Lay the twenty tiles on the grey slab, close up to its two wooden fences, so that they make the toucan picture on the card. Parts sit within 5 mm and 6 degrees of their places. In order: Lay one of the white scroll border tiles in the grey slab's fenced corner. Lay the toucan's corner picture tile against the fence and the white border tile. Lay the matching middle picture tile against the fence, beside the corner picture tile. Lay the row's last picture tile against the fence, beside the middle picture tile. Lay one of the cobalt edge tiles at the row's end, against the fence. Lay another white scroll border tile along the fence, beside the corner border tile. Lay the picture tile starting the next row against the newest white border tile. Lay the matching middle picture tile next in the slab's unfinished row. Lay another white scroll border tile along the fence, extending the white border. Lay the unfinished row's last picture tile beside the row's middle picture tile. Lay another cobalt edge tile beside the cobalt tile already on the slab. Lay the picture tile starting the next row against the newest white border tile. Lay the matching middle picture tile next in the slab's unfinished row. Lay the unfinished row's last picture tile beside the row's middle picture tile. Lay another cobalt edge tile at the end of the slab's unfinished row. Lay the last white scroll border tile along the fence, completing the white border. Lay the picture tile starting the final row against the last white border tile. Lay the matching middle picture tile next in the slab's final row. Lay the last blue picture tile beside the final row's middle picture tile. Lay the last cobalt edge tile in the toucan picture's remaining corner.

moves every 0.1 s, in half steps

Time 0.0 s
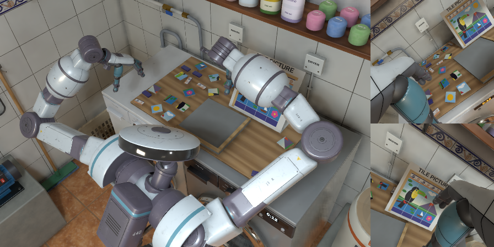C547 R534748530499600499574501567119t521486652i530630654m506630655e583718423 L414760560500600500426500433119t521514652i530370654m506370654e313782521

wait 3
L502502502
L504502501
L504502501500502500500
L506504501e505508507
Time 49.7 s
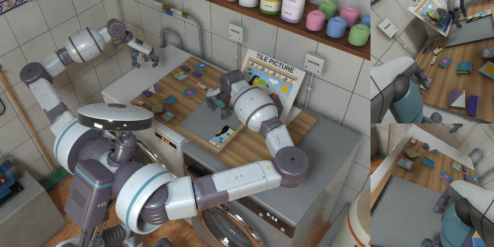C547 R510811554507599486450516585042t522515648i521601650m509555593e569765437 L424793628500600501400500505037t523482642i523402644m508446593e303763578

R454484618508554503500e471472593
R469488624510556503500e469476589
R488494625510558503500e466480586
R508500626510560503500e463482582
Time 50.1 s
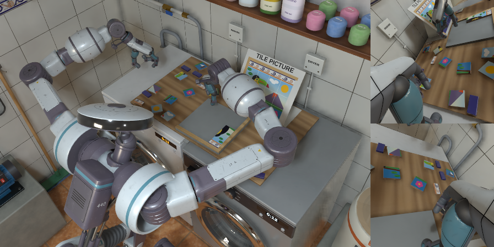C547 R505809579500599488485511598043t522515648i521601650m509555593e562760456 L424793628500600501400500505037t523482642i523402644m508446593e303763578

R530504623512560500500
R549508616512558498500
R564514608510556497500e463498566
R577518602509554495500e463498562
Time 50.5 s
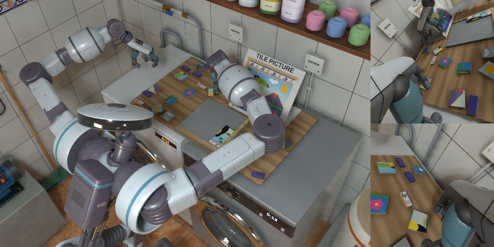C547 R516811601497600494524507597043t522515648i521601650m509555593e555759470 L424793628500600501400500505037t523482642i523402644m508446593e303763578

R580522593509550495500e462502560
R577524582509544495500e465510554
R564524565507534495500e468510547
R549522545505524495500e477508534
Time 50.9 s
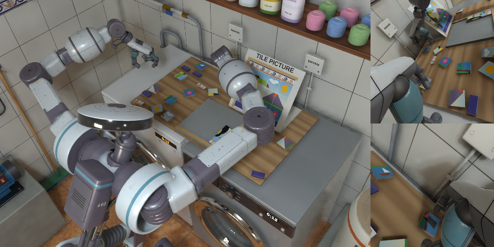C547 R529815617498600498549502587043t522515648i521601650m509555593e548760482 L424793628500600501400500505037t523482642i523402644m508446593e303763578

R530514528504516497500
R514508510
hold
R502500500502500498500
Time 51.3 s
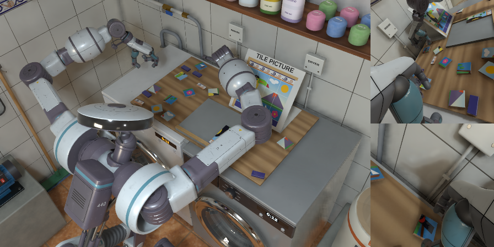C547 R532816619498600500554501584043t522515648i521601650m509555593e546761484 L424793628500600501400500505037t523482642i523402644m508446593e303763578

R502500500
R502504500
R505518503502500498500
R507534505501500496500
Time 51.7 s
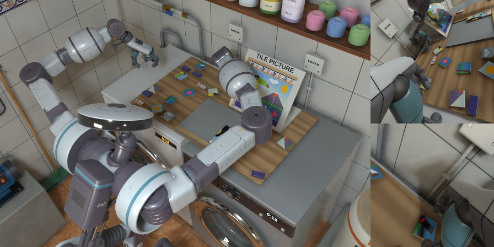C547 R533818619500600501554500584043t522515648i521601650m509555593e546761484 L424793628500600501400500505037t523482642i523402644m508446593e303763578

R505540503501500496500
R502534502
R500528500
R500520500
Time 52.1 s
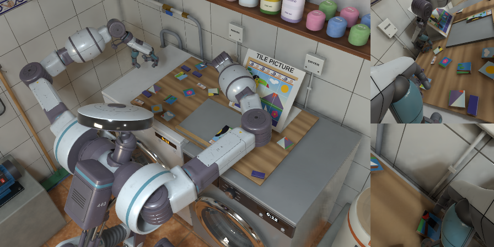C547 R533824620501600501554499584043t521515648i521601650m509555593e546765484 L424793628500600501400500505037t523482642i523402644m508446593e303763578

R500512500
hold
hold
R502520502t501501498i501499497
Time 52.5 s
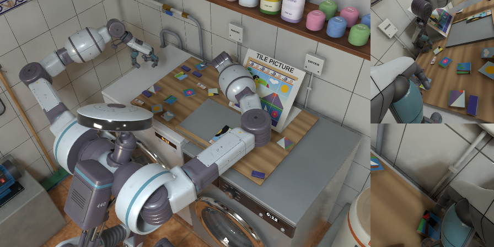C547 R533825620501600500554499584042t521516648i521601649m509555593e546766485 L424793628500600501400500505037t523482642i523402644m508446593e303763578

R502530502t502505491i502496492e502510498
R502538502i501496492e502512498
R503542504t503506491i502496492
R503538504t503506493i501498497
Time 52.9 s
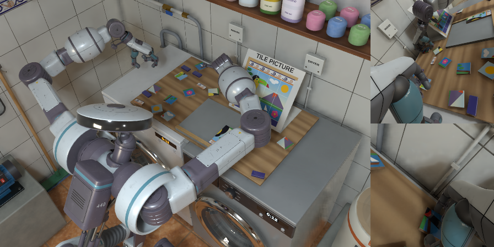C547 R533828619501600501554499584034t522521637i523596639m509555593e546766485 L424793628500600501400500505037t523482642i523402644m508446593e303763578

R503538504t502505495i500500502
Rt501502500i500499502
Rt500505502i501493499m500500499
Rt500511500i502487497m500499496
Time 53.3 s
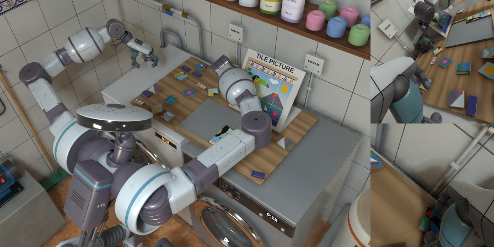C547 R534828620502600503554497584031t524524635i524594637m509555592e546768484 L424793627500600501400500505037t523482642i523402644m508446593e303763578

Rt501516498i503482495
R500530500m500500496
R500520500t501514497i502485495m500500496
R500502500t501512498i502487496m500500496
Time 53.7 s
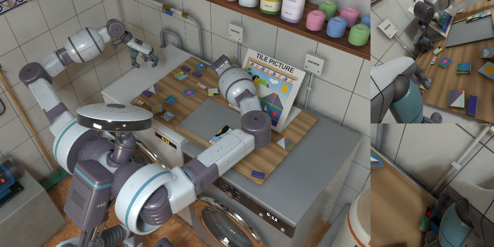C547 R533828620501600502554498584029t524524634i524593636m509554586e546767485 L424793628500600501400500505037t523482642i523402644m508446593e303763578

R500488500t501510499i502489497m500500496
R500474500t501509499i502490497m500500496
R500462498t501507499i501492498m500500496e500474498
R500456498i501493498m500500496
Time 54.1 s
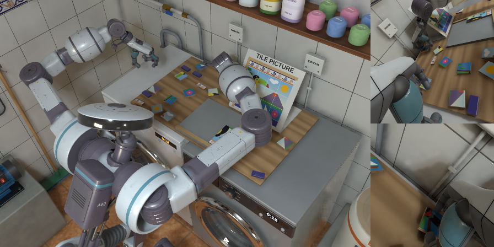C547 R533823620501600501554498584030t524523635i524593636m509554581e546765484 L424793628500600501400500505037t523482642i523402644m508446593e303763578

R488458490500492500500m500501497
R467466470500480500500
R442472446500468500500
R423472426500456500500e542490439
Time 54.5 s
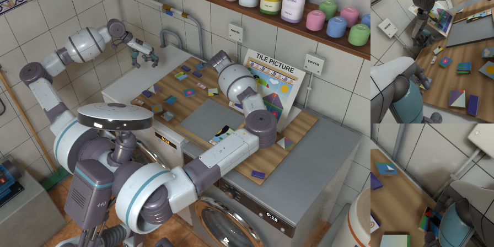C547 R527817615501600501544498590030t524523635i525593636m509555579e550762479 L424793628500600501400500505037t523482642i523402644m508446593e303763578

R416474411500444500500e546490429
R419478401498438502500e547494420
R434484392498434502500e546508416
R453492386498432502500e546518411
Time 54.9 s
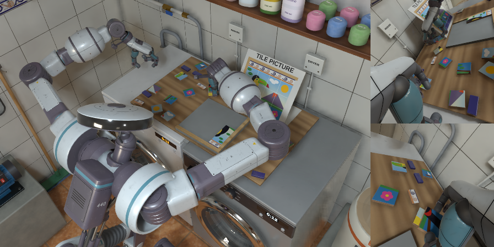C547 R510813593502600503499497600030t524523635i525593636m509555579e558761464 L424793628500600501400500505037t523482642i523402644m508446593e303763578

R482502379496430503500e546528400
R512504377496430503500e543534395
R539512379496430503500e537544396
R560516384496434503500e530548401
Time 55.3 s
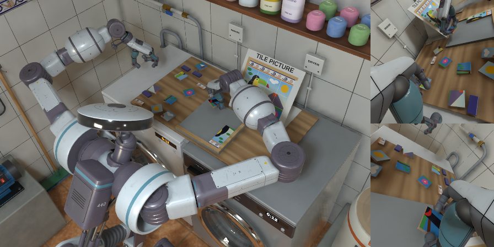C547 R512814572501600503458498591030t524523635i525593636m509555579e567767444 L424793628500600501400500505037t523482642i523402644m508446593e303763578

R568522395496442503500e522546412
R569524407496450503500e515540425
R558522427496460503500e509530448
R545514449496470503500e505520465
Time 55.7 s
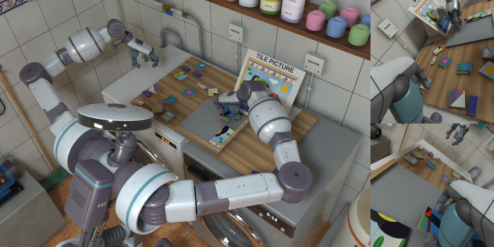C547 R525818552500600503428498569030t524523635i525593636m509555579e570775427 L424793628500600501400500505037t523482642i523402644m508446593e303763578

R528508470496482501500
R514504486
R504500497498498500500
R500500500
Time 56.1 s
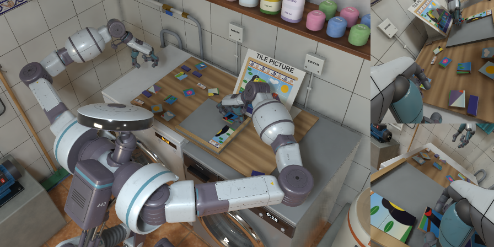C547 R527819549499600502424498565030t524523635i525593636m509555579e571776425 L424793628500600501400500505037t523482642i523402644m508446593e303763578

hold
hold
R498508498
R497516496500498500500
R497522494
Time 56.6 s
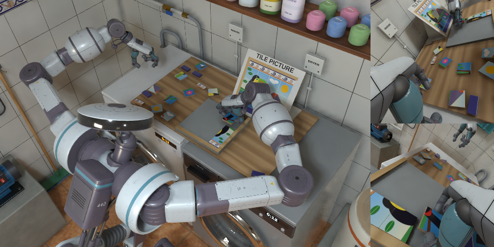C547 R527820548499600501424498565030t524523635i525593636m509555579e571777425 L424793628500600501400500505037t523482642i523402644m508446593e303763578

R497520496
R495516495
R495510495
R495508495
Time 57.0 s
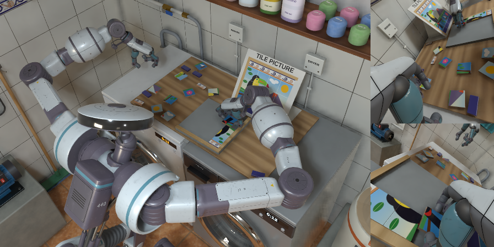C547 R527824547499600501424498564030t524523635i525593636m509555579e571779424 L424793628500600501400500505037t523482642i523402644m508446593e303763578

R495508497
hold
R498506498
hold
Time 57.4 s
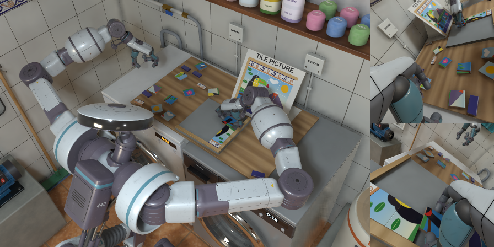C547 R526824547499600501424499565031t523523635i525593636m509555579e571779424 L424793628500600501400500505037t523482642i523402644m508446593e303763578

hold
Rt500504499i500497499
R500502498t501500500i500499500
R500496498t500499501i500500501
R500490498t499499502i500500502
